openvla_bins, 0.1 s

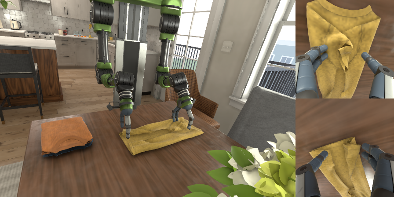R -102 146 705, -5 95 29, -28 -30 91, 85, tips 0 -52 146, 12 50 147, -12 50 147. L 188 132 823, -5 95 29, 53 28 -80, 85, tips 0 52 146, 12 -50 147, -12 -50 147. Base. Camera 465, 12 -91 -39

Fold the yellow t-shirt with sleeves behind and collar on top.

130 129 125 128 127 126 173 128 128 128 128 128 128 128 128 128 131 129 125 127 128 127 173 128 128 128 128 128 128 128 128 128 128 128 128
